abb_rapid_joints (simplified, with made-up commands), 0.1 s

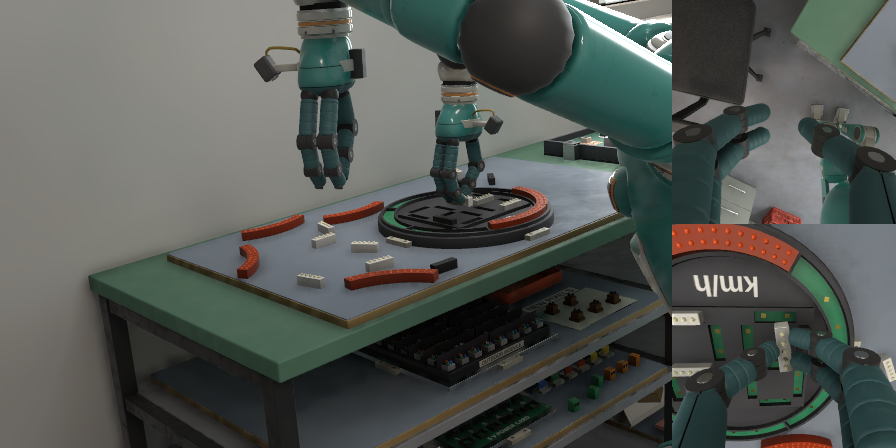R joints 124 74 -82 125 103 -80 14, 427 -143 84, 3 6 -100, 44 90 7, 7, tips 0 -12 145, 12 11 147, -12 12 146. L joints 150 95 -95 105 -66 106 -49, 450 345 239, 1 5 -100, 0 -100 -5, 24, tips 0 21 145, 12 -20 146, -12 -20 146. Torso joints 354. Base. Camera 85 1278 463, 35 -89 -27, -94 -34 -9
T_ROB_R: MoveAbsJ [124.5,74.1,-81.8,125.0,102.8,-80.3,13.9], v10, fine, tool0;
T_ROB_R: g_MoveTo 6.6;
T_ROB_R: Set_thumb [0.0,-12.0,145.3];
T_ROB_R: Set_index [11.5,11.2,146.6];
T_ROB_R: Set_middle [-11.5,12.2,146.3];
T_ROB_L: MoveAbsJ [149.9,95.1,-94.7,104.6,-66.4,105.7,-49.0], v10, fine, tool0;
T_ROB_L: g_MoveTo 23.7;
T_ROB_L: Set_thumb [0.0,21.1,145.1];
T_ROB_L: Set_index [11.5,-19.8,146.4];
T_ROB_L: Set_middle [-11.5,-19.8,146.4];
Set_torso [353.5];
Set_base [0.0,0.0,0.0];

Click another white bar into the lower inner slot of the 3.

T_ROB_R: MoveAbsJ [123.7,80.0,-82.8,127.9,102.4,-79.5,14.0], v300, fine, tool0;
T_ROB_R: g_MoveTo 0.0;
T_ROB_R: Set_thumb [0.0,3.5,138.2];
T_ROB_R: Set_index [11.5,-1.0,141.3];
T_ROB_R: Set_middle [-11.5,1.0,142.0];
T_ROB_L: MoveAbsJ [150.0,95.1,-94.6,104.5,-66.4,105.9,-49.0], v10, fine, tool0;
T_ROB_L: g_MoveTo 23.4;
T_ROB_L: Set_thumb [0.0,21.0,145.1];
T_ROB_L: Set_index [11.5,-19.9,146.4];
T_ROB_L: Set_middle [-11.5,-19.9,146.4];
Set_torso [352.4];
Set_base [-0.2,0.0,0.0];
